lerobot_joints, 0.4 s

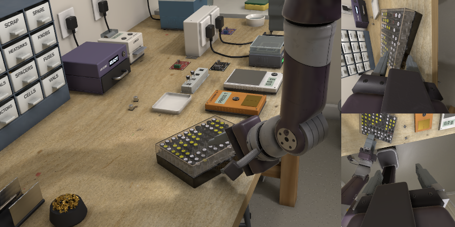R joints 14 9 1 135 0 35 -14, 325 -256 302, 0 0 -100, 0 -100 0, 94. L joints -50 44 63 71 -158 53 89, 409 -125 54, 72 -39 -58, -51 28 -81, 50. Torso joints 857. Camera 166 583 554, 39 -79 -47, -91 -40 -8
{"right_j1.pos": 14.0, "right_j2.pos": 9.5, "right_j3.pos": 0.9, "right_j4.pos": 134.5, "right_j5.pos": 0.0, "right_j6.pos": 35.2, "right_j7.pos": -14.0, "right_grip.pos": 100, "left_j1.pos": -50.2, "left_j2.pos": 44.4, "left_j3.pos": 62.5, "left_j4.pos": 71.4, "left_j5.pos": -157.7, "left_j6.pos": 52.9, "left_j7.pos": 89.2, "left_grip.pos": 54, "t1.pos": 857.3}

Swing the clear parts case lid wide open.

{"right_j1.pos": 14.1, "right_j2.pos": 9.2, "right_j3.pos": 0.5, "right_j4.pos": 134.5, "right_j5.pos": 0.0, "right_j6.pos": 35.8, "right_j7.pos": -14.0, "right_grip.pos": 100, "left_j1.pos": -49.7, "left_j2.pos": 42.9, "left_j3.pos": 64.8, "left_j4.pos": 67.2, "left_j5.pos": -156.3, "left_j6.pos": 49.7, "left_j7.pos": 87.4, "left_grip.pos": 54, "t1.pos": 854.3}
